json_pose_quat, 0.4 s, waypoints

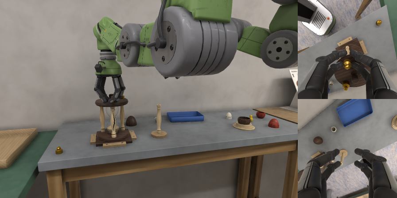R 543 -194 262, 0 0 -100, -80 -60 0, 37, tips 18 -27 147, 18 26 147, -18 26 147, -18 -26 147. L 550 122 187, 0 0 -100, 78 62 0, 5, tips 18 13 145, 18 -8 144, -18 -17 147, -18 18 147. Base. Camera -131 440 334, 79 -58 -20, -60 -80 -1
{"right": {"position": [0.543, -0.194, 0.262], "rotation": [0.002, -0.894, 0.448, 0.000], "gripper": 0.037, "thumb": [0.018, -0.027, 0.147], "index": [0.018, 0.026, 0.147], "middle": [-0.018, 0.026, 0.147], "ring": [-0.018, -0.026, 0.147]}, "left": {"position": [0.550, 0.122, 0.187], "rotation": [0.001, 0.435, 0.900, -0.001], "gripper": 0.005, "thumb": [0.018, 0.013, 0.145], "index": [0.018, -0.008, 0.144], "middle": [-0.018, -0.017, 0.147], "ring": [-0.018, 0.018, 0.147]}, "base": [0.000, 0.000, 0.000]}

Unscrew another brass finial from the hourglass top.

{"right": {"position": [0.543, -0.194, 0.261]}, "left": {"position": [0.543, 0.107, 0.187], "rotation": [0.002, -0.036, 0.999, 0.000], "gripper": 0.000, "thumb": [0.018, 0.008, 0.143], "index": [0.018, -0.001, 0.141], "middle": [-0.018, -0.001, 0.141], "ring": [-0.018, 0.002, 0.141]}}
